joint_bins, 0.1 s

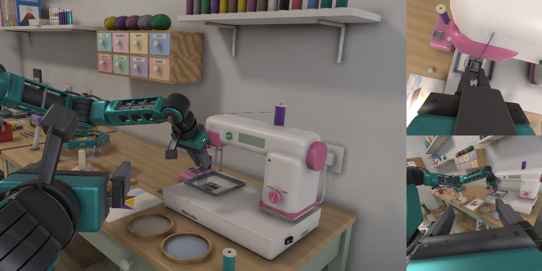R joints 24 20 0 107 -73 88 -48, 413 -98 305, -3 100 -7, 100 3 -2, 94. L joints 53 47 -48 83 -150 91 -110, 580 424 147, 36 45 -82, 75 -66 -4, 19. Torso joints 177. Camera 556 -526 470, 2 97 -25, 100 -1 4

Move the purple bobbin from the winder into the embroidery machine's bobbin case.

128 128 128 128 128 128 128 255 127 126 127 122 127 122 127 39 128
